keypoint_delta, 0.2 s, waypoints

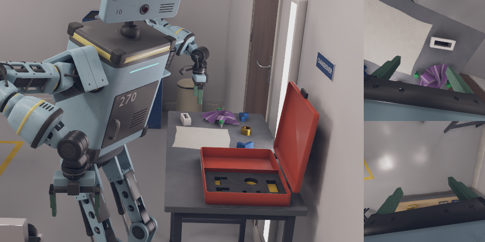R -276 769 1223, -1 100 0, 100 1 10, 110. L 106 738 2212, 0 100 -1, -12 1 99, 110. Base. Camera 887, 1 36 93, 100 -4 0

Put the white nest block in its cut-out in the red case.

R500500500499501501499501501 L489506510498500501503501501 B500500500
